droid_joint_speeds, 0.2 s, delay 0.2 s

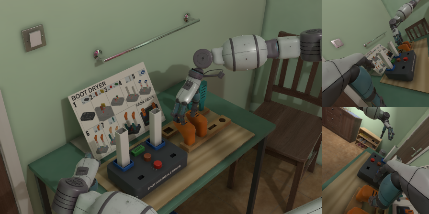R joints 75 49 -76 74 108 -58 -58, 748 -288 162, -3 1 -100, 34 94 0, 50, tips 21 23 153, 30 93 154, 6 94 154. L joints 60 29 -27 55 96 -69 -71, 867 247 213, 18 -38 -91, -38 82 -42, 119, tips 22 14 152, 30 -130 154, 6 -130 154. Torso joints 553. Base. Camera 271 1013 1183, 34 -74 -58, -91 -42 0

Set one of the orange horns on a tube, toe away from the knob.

[-0.11, -0.04, 0.02, -0.07, -0.01, 0.06, -0.08, 0.57, 0.000, 0.000, 0.000, 0.000, 0.000, 0.000, 0.000, 0.000, 0.000, 0.00, 0.00, 0.00, 0.01, 0.00, 0.00, 0.00, 0.00, 0.000, 0.000, 0.000, 0.000, 0.000, 0.000, 0.000, 0.000, 0.000, 0.000, 0.000, 0.000, 0.00]
